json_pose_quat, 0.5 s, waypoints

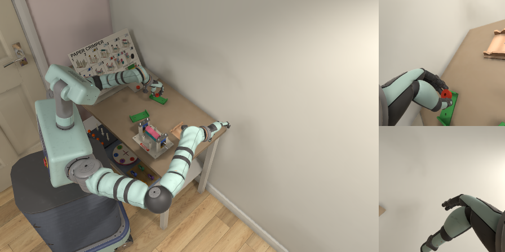R 648 -239 313, 47 7 -88, 87 13 48, 81, tips 13 -10 103, 18 89 104, 3 90 105. L 567 250 118, 0 1 -100, -100 -3 0, 16, tips 12 -24 105, 20 -53 106, 5 -52 105. Base. Camera 81 -863 1363, 34 52 -78, 89 -45 9
{"right": {"position": [0.648, -0.239, 0.313], "rotation": [0.162, 0.632, 0.735, 0.187], "gripper": 0.081, "thumb": [0.013, -0.010, 0.103], "index": [0.018, 0.089, 0.104], "middle": [0.003, 0.090, 0.105]}, "left": {"position": [0.567, 0.250, 0.118], "rotation": [0.004, -0.719, 0.695, 0.000], "gripper": 0.016, "thumb": [0.012, -0.024, 0.105], "index": [0.020, -0.053, 0.106], "middle": [0.005, -0.052, 0.105]}, "base": [0.000, 0.000, 0.000]}

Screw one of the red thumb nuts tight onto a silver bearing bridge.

{"right": {"position": [0.648, -0.238, 0.313], "rotation": [0.160, 0.632, 0.734, 0.188]}, "left": {"position": [0.554, 0.179, 0.131], "rotation": [0.002, -0.582, 0.813, 0.000], "gripper": 0.001, "thumb": [0.014, -0.036, 0.102], "index": [0.019, -0.046, 0.104], "middle": [0.005, -0.049, 0.103]}, "base": [0.000, -0.001, -0.001]}
